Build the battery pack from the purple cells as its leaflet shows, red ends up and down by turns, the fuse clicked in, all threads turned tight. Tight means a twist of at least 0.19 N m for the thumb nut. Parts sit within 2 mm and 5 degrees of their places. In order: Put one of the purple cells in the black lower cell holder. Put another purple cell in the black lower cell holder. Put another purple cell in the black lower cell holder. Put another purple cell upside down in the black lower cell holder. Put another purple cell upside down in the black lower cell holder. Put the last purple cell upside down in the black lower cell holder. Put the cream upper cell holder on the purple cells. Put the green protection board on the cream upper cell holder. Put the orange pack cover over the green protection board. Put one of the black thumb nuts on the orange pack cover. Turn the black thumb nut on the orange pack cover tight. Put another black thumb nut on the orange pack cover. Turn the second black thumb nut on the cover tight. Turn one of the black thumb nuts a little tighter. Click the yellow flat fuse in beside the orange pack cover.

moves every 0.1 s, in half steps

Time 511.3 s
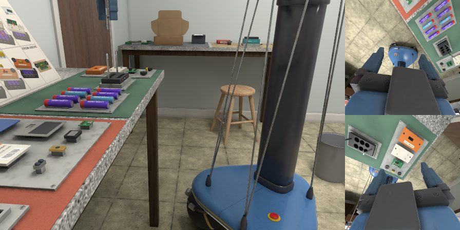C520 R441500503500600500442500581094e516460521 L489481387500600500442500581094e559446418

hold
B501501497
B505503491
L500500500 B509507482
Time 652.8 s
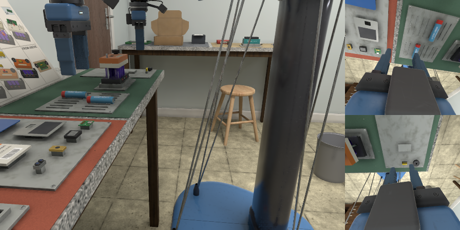C520 R470527503500600500483500599036e550467503 L448526391500600500509500600058e528466395

R519538542502398500503
R521538540502400500500
R521538538500400500500
R515536532500398500500
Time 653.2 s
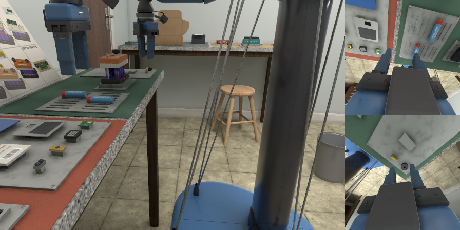C520 R474534511500600500425500566039e553466502 L448526391500600500509500600058e528466395

R510536522502396500500
R506530510502426500500
R502520504500470502500
hold
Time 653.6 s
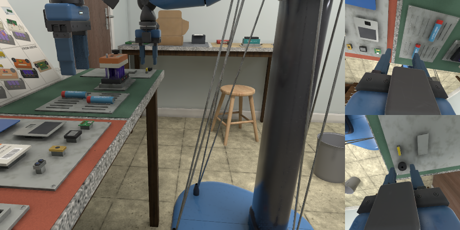C520 R476542515499600500400499509039e554466502 L448526391500600500509500600058e528466395

R502502500
hold
hold
R500510498500500498500
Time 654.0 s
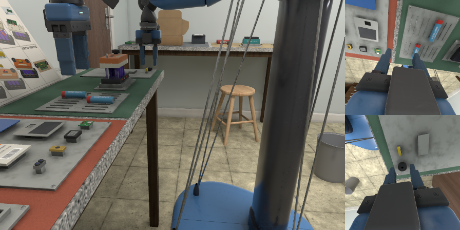C520 R476542515499600500400499509039e554466502 L448526391500600500509500600058e528466395

R500520496
R500522498
R500518500500500500482
R500510500
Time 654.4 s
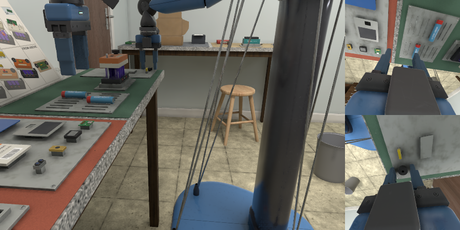C520 R476547515500600500400500509039e552466502 L448526391500600500509500600058e528466395

hold
hold
hold
hold
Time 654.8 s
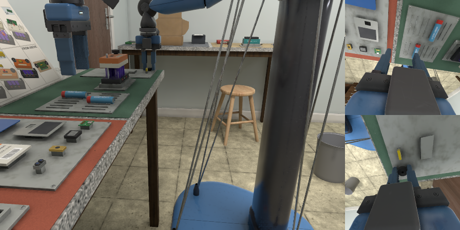C520 R476547514500600500400500509024e552466502 L448526391500600500509500600058e528466395

R500498500
R500484500
R500466498500496500496
R494448482500470500500
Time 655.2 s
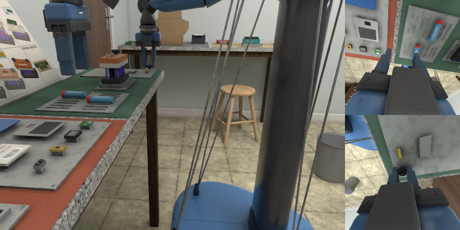C520 R476545514500600500400500509024e553466502 L448526391500600500509500600058e528466395

R487436462500440500500
R477440437500428498500
R470450419500426498500
R466454413498426500500
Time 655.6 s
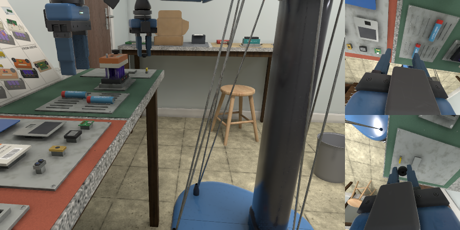C520 R472531502500600501409501459024e551466503 L448526391500600500509500600058e528466395

R466456411498426500500
R466456409498428500500
R468458409498428500500
R466466407500426500500
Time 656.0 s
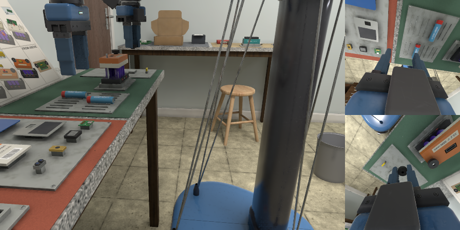C520 R464521482500600501445500417024e542466502 L448526391500600500509500600058e528466395

R464478403500426500500
R464490403498426498500
R464498403498426498500
R464500403498428500500
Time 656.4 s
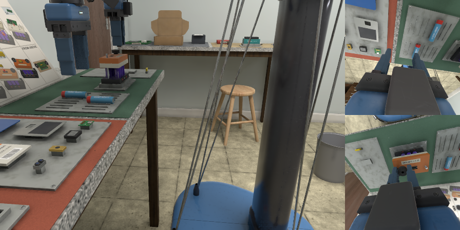C520 R456518461500600501499501400024e528464494 L448526391500600500509500600058e528466395

R468502409498434502500
R477510437498458502500
R489516470
R496512490
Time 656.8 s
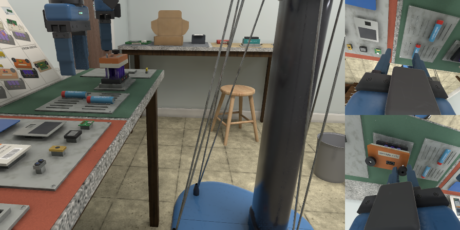C520 R451520447500600501531501405024e520461487 L448526390500600500509500600058e528466395

R498502498500500500500
hold
hold
hold
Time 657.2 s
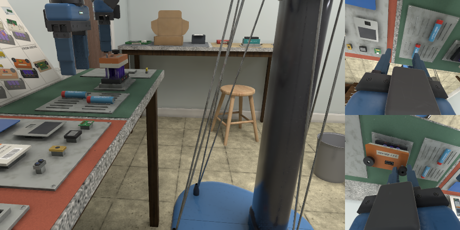C520 R451521446500600500531500405024e520461487 L448526391500600500509500600058e528466395

R502502502
R502504504
R502508502
R500510502
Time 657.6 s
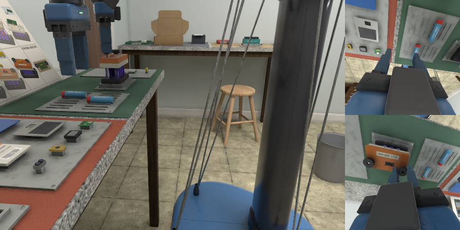C520 R451522447500600500531500405024e520461487 L448526391500600500509500600058e528466395

R500510500
R500510500
R500508500500524500500
R500504500500570500500
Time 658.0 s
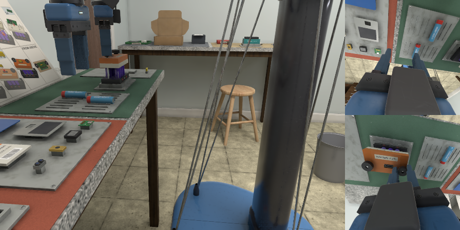C520 R451524447500600500517500401024e520461487 L448526390500600500509500600058e528466395

R500504500500604502500
R500504500500616502500
R500504500500618500500
R500504500498618500500
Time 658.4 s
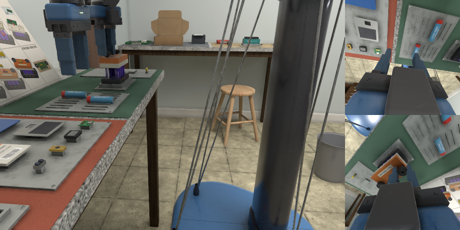C520 R451524447500600501444500417024e520461487 L448526391500600500509500600058e528466395

R500504500498620500500
R500502500500620500500
R500502500500618500500
R500504500500618500500
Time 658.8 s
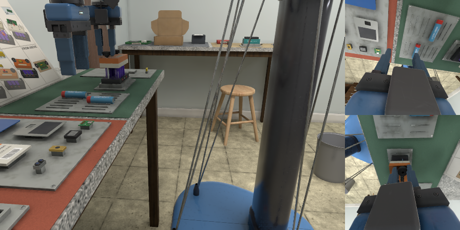C520 R451524447500600500400500503024e520461487 L448526391500600500509500600058e528466395

R500502500500618500500
R500502500498618502500
R500502500498618502500
R500502500500618500500
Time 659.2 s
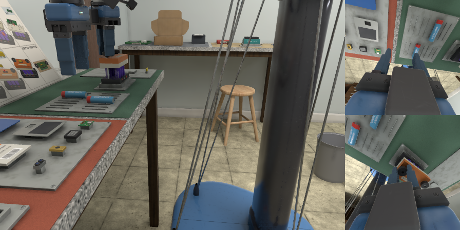C520 R451524447499600500440499580024e520462487 L448526391500600500509500600058e528466395

R500502500500618500500
R500502500498618500500
R500502500498618500500
R500502500500618500500
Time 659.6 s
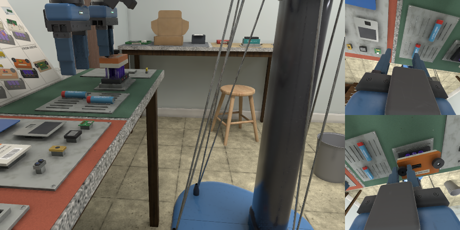C520 R451524447500600500515500599024e520461487 L448526391500600500509500600058e528466395

R500502500500618500500
R500502500500618502500
R500502500500618502500
R500502500498618500500
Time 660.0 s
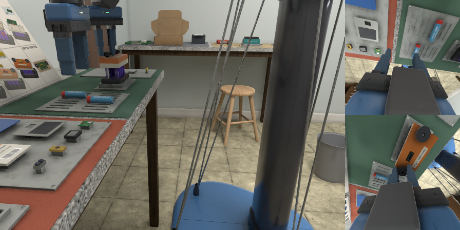C520 R451524447499600501587500550024e520461487 L448526391500600500509500600058e528466395

R500502500498618500500
R500502500500618502500
R500502500500618502510
R500502500500618500506
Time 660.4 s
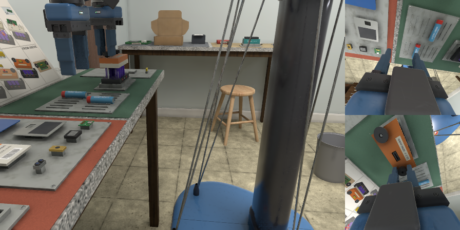C520 R451524447500600501593501464024e520461487 L448526391500600500509500600058e528466395

R500502500500574500500
R500502500500478500500
R500500500500408500500
R500498500500386500500
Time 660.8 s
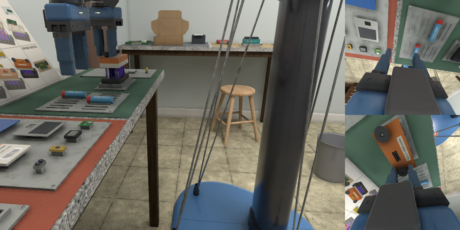C520 R451525447500600501594500466030e520461487 L448526391500600500509500600058e528466395

R500498500500384500500
R500500500500382500500
R500500500500382500500
R500500500500382500500
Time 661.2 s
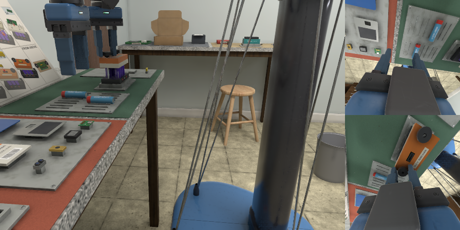C520 R451525447499600500579500561030e520461487 L448526391500600500509500600058e528466395

R500498500500382500500
R500498502502382498500
R502500502502384498500
R500500500500384500500
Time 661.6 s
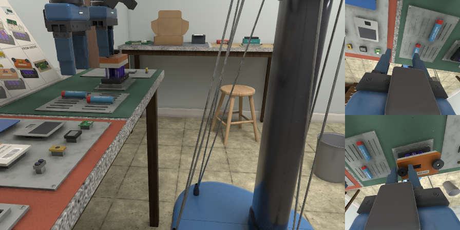C520 R451525447500600501501499600030e520461487 L448526391500600500509500600058e528466395

R500500500500382500500
R500498500500384500500
R500498500500384500500
R500500500502382500500
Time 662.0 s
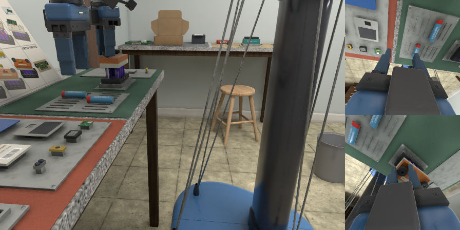C520 R451524447499600500423499564030e520461488 L448526391500600500509500600058e528466395

R502500500502382500500
R500500498500384498500
R500500500500384498500
R500498500500382500500
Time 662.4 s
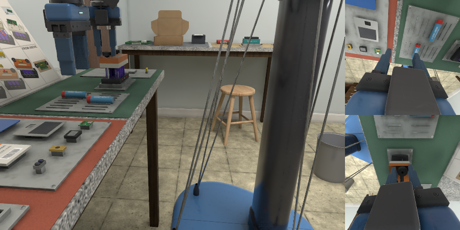C520 R451525447500600500402500479030e520461487 L448526391500600500509500600058e528466395

R500498500500382500500
R500500500500384500500
R500500500500384500500
R502500500500382500500
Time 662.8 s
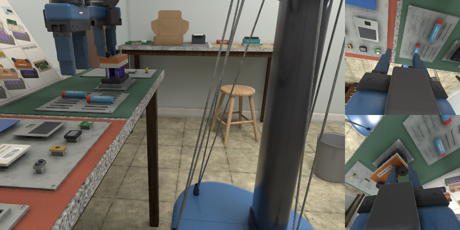C520 R451524447500600500445500416030e520461487 L448526391500600500509500600058e528466395

R502498500500382500491
R500498500500382500500
R500500500500406500500
R500500500500454500500
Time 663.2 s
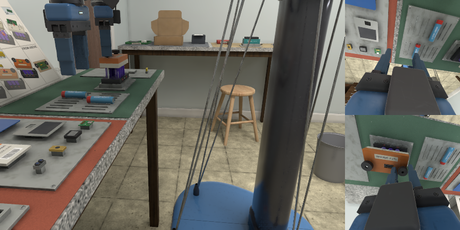C520 R451524447500600500529500404028e520461487 L448526391500600500509500600058e528466395

R500500500500488500500
hold
hold
R500500500500500500496
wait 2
R500500500500550502500
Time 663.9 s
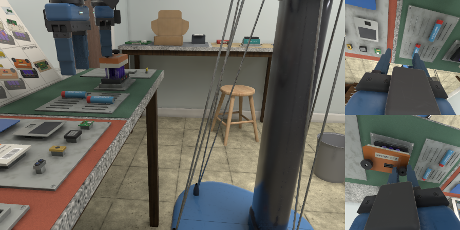C520 R451524447500600500526500403024e520461487 L448526391500600500509500600058e528466395

R500500500500600502500
R500500500500616500500
R500500500500616500500
R500500500500616500500
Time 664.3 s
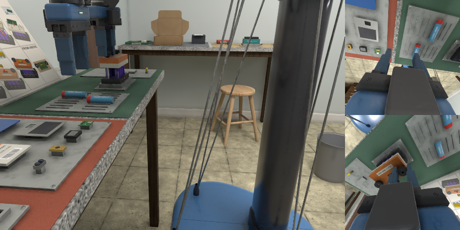C520 R451524447500600500451500413024e520461487 L448526391500600500509500600058e528466395

R500500500500618500500
R500500500500618500500
R500500500500618502500
R500500500500616502500
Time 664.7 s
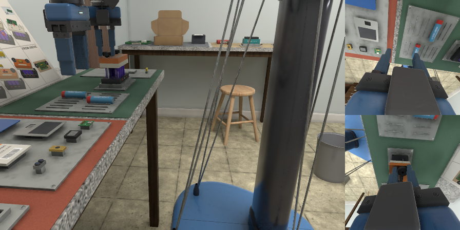C520 R451524447500600501400500495024e520461487 L448526391500600500509500600058e528466395

R500500500498618502500
R500500500498618500500
R500500500500618500500
R500500500500618500500
